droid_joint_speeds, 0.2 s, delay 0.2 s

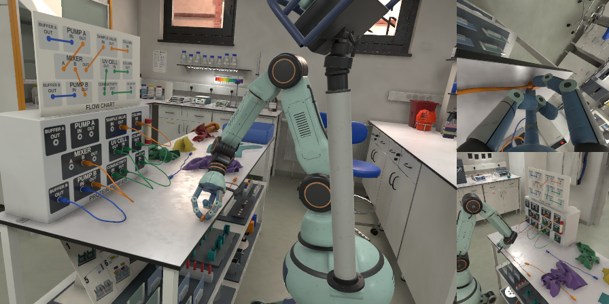R joints 10 6 133 56 57 -145, 305 111 10, -2 68 -73, -1 73 68, 19, tips 0 28 102, 12 2 142, -12 2 142. Torso joints 145. Base. Camera 10 928 455, 27 -93 -25, -95 -29 8

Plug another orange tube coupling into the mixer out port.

[-0.44, -0.60, 0.05, 0.12, -0.22, 0.99, 0.89, 0.000, 0.000, 0.000, 0.000, 0.000, 0.000, 0.000, 0.000, 0.000, 0.000, 0.000, 0.000, 0.00]
